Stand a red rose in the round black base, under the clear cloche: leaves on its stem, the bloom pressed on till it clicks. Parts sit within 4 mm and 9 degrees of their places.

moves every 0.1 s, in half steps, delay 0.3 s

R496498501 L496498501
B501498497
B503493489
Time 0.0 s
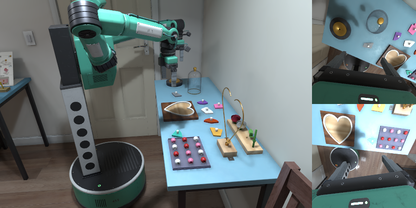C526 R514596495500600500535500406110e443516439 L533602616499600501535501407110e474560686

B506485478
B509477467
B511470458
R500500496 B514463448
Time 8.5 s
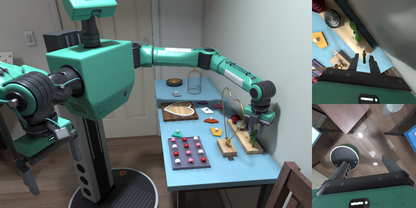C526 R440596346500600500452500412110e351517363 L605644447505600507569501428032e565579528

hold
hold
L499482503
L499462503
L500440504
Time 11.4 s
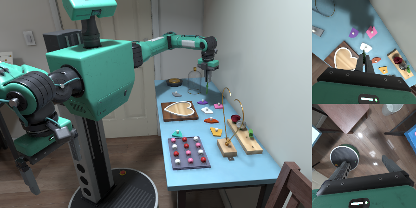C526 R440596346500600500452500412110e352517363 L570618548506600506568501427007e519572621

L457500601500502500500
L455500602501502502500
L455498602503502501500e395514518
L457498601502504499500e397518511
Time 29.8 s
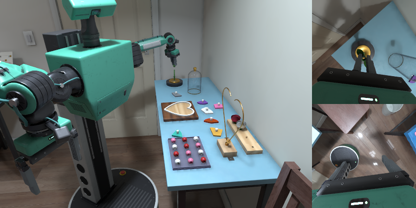C526 R440596346500600500452500412110e352517362 L530626661518597519569501428014e431588628

hold
hold
hold
L499500498
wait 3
L499512498
L499524498e499516496
L499526498
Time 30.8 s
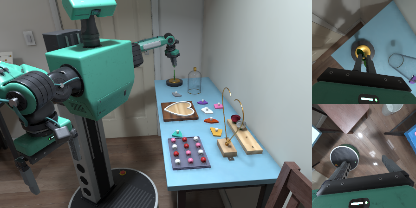C526 R440596346500600500452500412110e352517362 L530627660518597519569501428014e431589628

L500522500
L498526501
L498532501
L497544499
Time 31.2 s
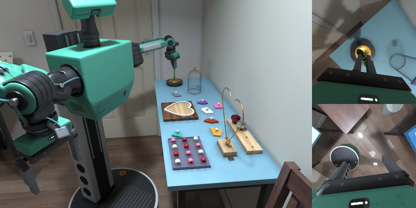C526 R440596346500600500452500412110e352517362 L530632660518597519569501428014e431591628

L497554499
L500550500e498522494
L501540502
L500528500
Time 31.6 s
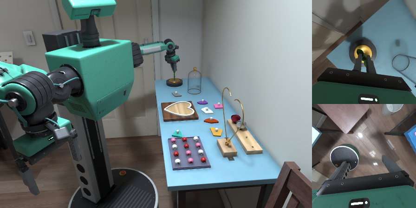C526 R440596346500600500452500412110e352517362 L530638660519596519569501428014e430593627

L500518500
L500510500
hold
hold
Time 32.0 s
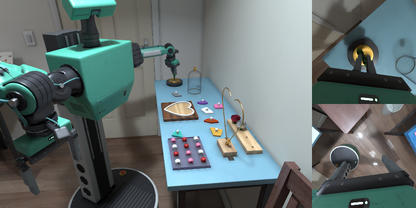C526 R440596346500600500452500412110e352517362 L530645660519596519569501428014e430596626

L500500500500500500509
L499496498
L499482498
L500462500
L499440498
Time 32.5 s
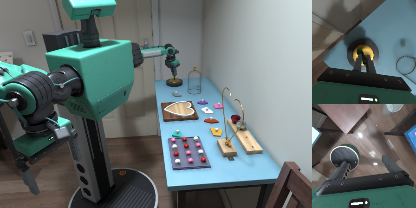C526 R440596346500600500452500412110e352517362 L530646660519596519569501428022e430596626

L501424493e505478507
L507426474e509482507
L517436450e515480509
L524450426499498503500e524482512
